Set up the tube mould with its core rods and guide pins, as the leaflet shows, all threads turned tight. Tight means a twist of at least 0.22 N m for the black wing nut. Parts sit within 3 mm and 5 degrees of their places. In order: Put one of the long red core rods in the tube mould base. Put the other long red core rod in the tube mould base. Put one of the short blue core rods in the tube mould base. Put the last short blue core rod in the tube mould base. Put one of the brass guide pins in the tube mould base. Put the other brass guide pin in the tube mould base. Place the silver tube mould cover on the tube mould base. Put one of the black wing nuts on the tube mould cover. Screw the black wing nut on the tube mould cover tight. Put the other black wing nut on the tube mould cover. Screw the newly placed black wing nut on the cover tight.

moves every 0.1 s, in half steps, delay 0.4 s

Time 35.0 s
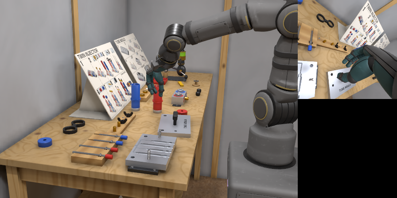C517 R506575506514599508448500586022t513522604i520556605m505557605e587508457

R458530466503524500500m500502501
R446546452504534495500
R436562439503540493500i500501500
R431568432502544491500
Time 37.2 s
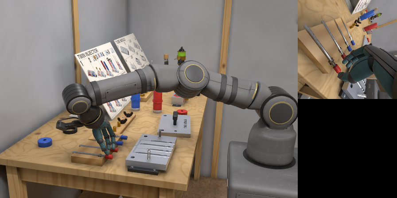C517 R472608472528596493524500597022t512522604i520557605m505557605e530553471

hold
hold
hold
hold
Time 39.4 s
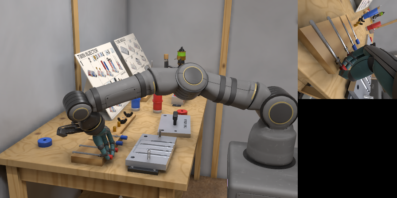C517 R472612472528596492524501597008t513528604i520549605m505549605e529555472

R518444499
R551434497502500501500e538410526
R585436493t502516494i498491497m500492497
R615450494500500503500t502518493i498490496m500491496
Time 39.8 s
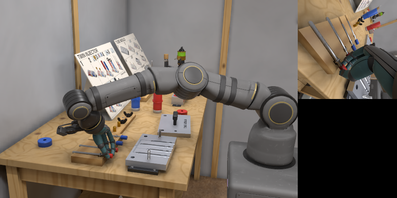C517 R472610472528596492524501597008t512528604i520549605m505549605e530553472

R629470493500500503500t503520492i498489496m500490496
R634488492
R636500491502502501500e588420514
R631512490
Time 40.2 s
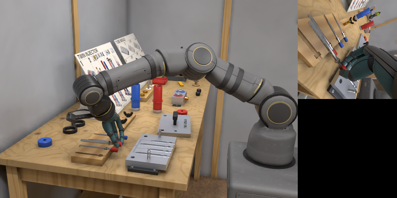C517 R484599471527596493524501597008t512528604i520549605m505549605e539536477

R623524491502502501500
R593536492
R559540496
R528528500
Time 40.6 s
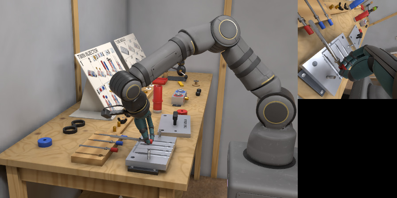C517 R508599469525597493524500597008t513528604i521549605m506549605e555520480

hold
Rt502514495i498492497m499494497
hold
R499500502
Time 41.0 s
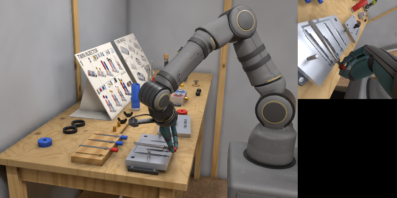C517 R521605468525597494524500597008t513528604i521549605m506549605e561516479

R499502502498500499500
R499510502498500493500
R497518500496500489500
R497524500
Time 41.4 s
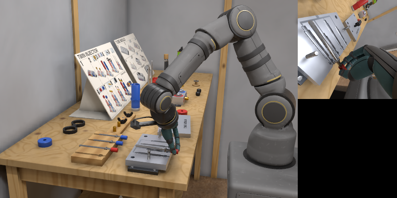C517 R521605468525597494525500597008t513528604i521549605m505549605e561516479

R500524500
R500516500
hold
R499502502
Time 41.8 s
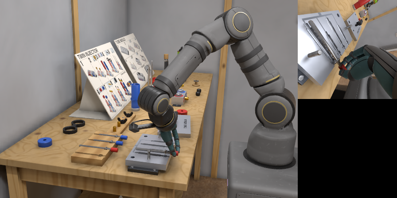C517 R521608468530595492525500597008t513528604i521549605m505549605e557518480

hold
hold
hold
Rt501514496
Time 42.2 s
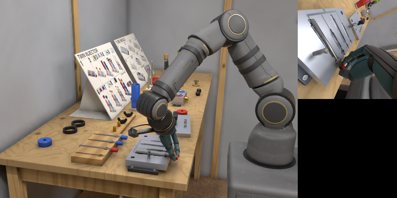C517 R521610468530595492525501597008t513528604i521549605m505549605e556519480

Rt500507498i499496499m500497499
Rt500500499i500501500m500501500
Rt500499500
Rt500498500i500502500m500502500
Rt500498500i500502500m500502500
Rt500497500i500503500m500503500
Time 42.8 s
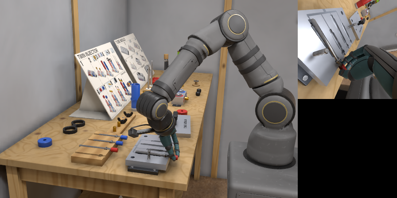C517 R521610468530595492525501597009t513528604i521550606m505549605e556519480

Rt500496500i500505500m500505500
Ri499504500
hold
hold
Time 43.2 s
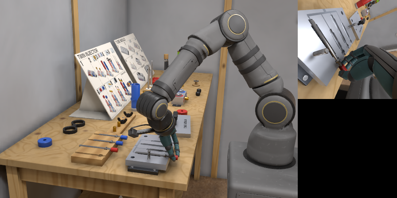C517 R521610468530595492525501597014t513526604i521552606m505552605e556519480

R498486503
R492464504
R464452513e503498505
R430456523e479516514
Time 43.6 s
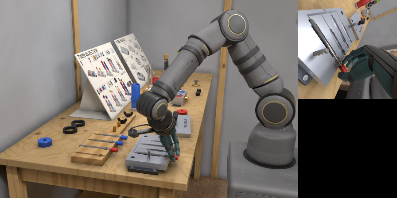C517 R521610468530595492525501597021t513522604i520556606m505556605e556519480

R400474535e452538518
R385488541e438552514
R381496543e433562508
R378500543502498501500e430572501
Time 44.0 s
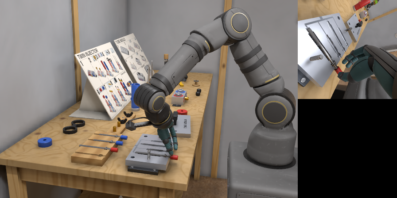C517 R516603469530595492525501597022t513522604i520556606m505556605e556518481

R379504542
R382508542502498504500
R403518535
R432530525
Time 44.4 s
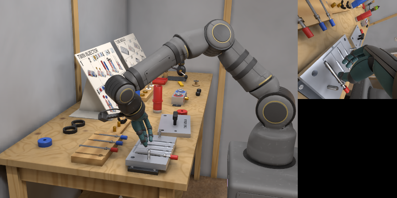C517 R495602477530595492525501597022t513522604i520557606m505556605e545529483

R463530514
R482520506
R495506503
hold
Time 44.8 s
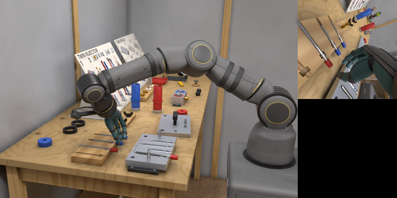C517 R477604483529595492524500597022t513522604i520557606m505556605e534543479

hold
R500512500
R498524499499502502500
R500532500
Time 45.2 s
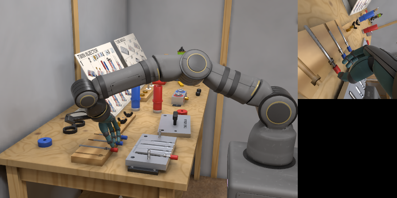C517 R475607484529596493524500597022t513522604i520557606m505556605e533546479

R500528500
R502518501500500500500
hold
hold
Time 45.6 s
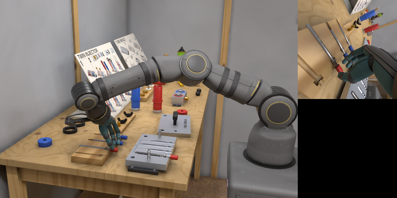C517 R475610483528596492525501597022t513522604i520557606m505556605e532547479

hold
Rt500502501i500496500m500497500
R499498502t500504501i500494500m500495500
Rt500505500i500494500
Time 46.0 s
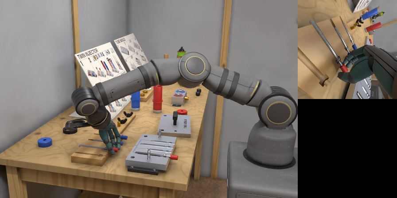C517 R475613483528596492525501597022t513522604i520556606m505556605e532548479

Rt500506500i500494500m500495500
Rt500506500i500493500m500495500
R499500502t500505500i500498499m500499500
Rt500505498i499496498m500498498
Rt501513495i498492497m500494497
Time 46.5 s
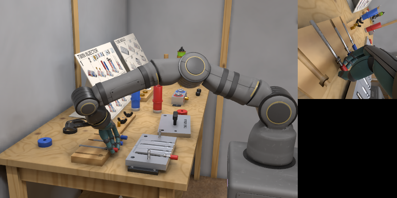C517 R475612483528596492525501597012t513526605i520551606m505552606e532548479

Rt502520491i498488495m500490495
Rt502521491m500490495
Rt502514495i499491497m499493497
R500492500t502515494m499492497
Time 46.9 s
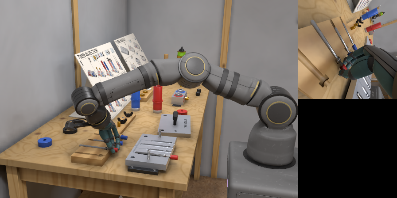C517 R475613484528596492525501597009t513528605i520550606m505551605e532548479

R502486501t502518493i498490496
R512474502t502520492i498488496m499490496
R530466501t501514495i499492497m500494497
R561464500e544430535
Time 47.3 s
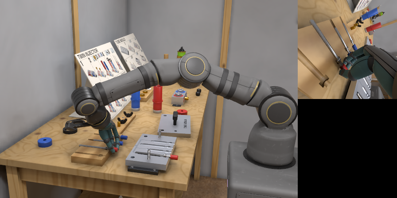C517 R475612484528596492525501597008t513529604i520549606m505550605e532548479

R591472501500500503500i498492497
R613482503t502516494i498491497m499493497
R621490502t502518493i498490496m499492496
R624496502500500500500t503520492i498489496m499491496
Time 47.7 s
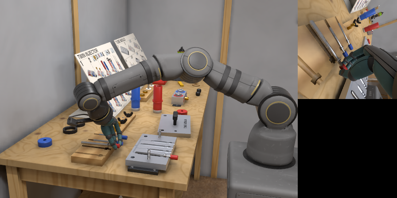C517 R479607483528596492524501597008t513529604i521549606m506550605e536541481

R622498501500500500500
R620498501502500501500e586434492
R615498500e584442485
R596498502
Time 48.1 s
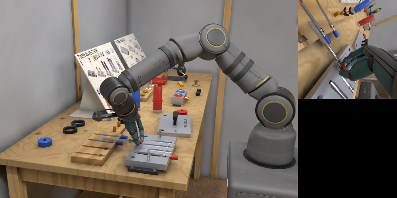C517 R499605483526596493524501597008t513529604i521549606m505550604e549525486

R573500502
R540500501
hold
Rt502514495i498492497m499494498
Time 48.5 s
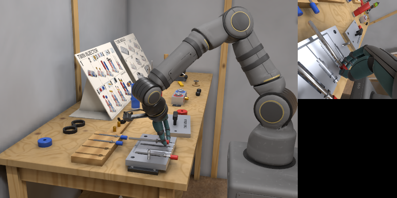C517 R520605483525597494524500597008t513529604i521549606m505550605e564514483

hold
hold
hold
hold
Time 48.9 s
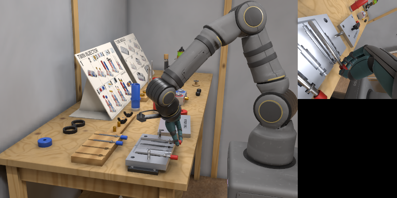C517 R525605483526596494524500597008t513529604i521549606m505550605e568512481

R499498502499500502500
hold
hold
hold
R500512500501500498500
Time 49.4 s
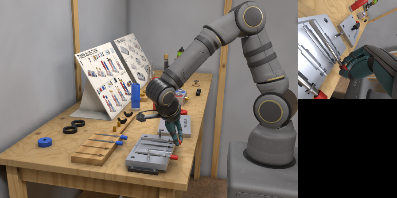C517 R525605483526596493524500597008t513529604i520549606m505550605e568512481

R500522500500498497500
R500528500
R500524500
R500516500
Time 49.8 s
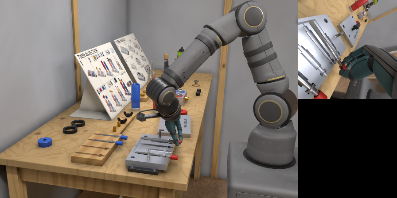C517 R525606483525596493524500597008t513529604i520549606m505550605e568512481

hold
hold
hold
Rt501510496i498493497m500495498
